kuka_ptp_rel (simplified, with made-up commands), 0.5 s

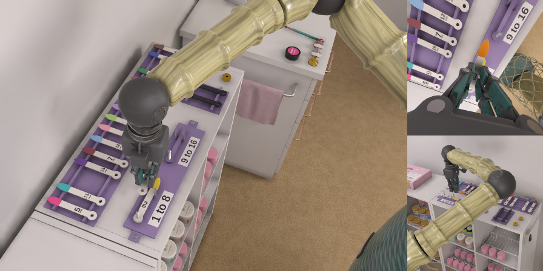R joints 109 12 82 99 108 84 -33, 639 173 79, 0 -1 -100, -89 -46 0, 13. Torso joints 558. Camera 289 515 862, 33 -51 -79, -77 -63 9

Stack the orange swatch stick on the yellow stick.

PTP_REL {A1 0.51, A2 -3.25, A3 -0.49, A4 0.12, A5 0.54, A6 -1.14, A7 10.48}
GRIP(6.7)
